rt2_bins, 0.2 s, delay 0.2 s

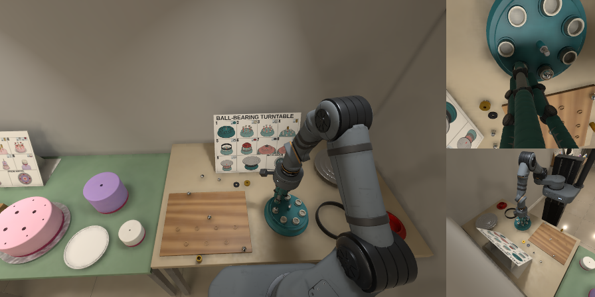R 467 -85 82, 0 0 -100, -87 -50 0, 18. Base. Camera 20 166 879, 68 -2 -73, -3 -100 0

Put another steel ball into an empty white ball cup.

0 128 128 127 128 128 128 194 128 128 128
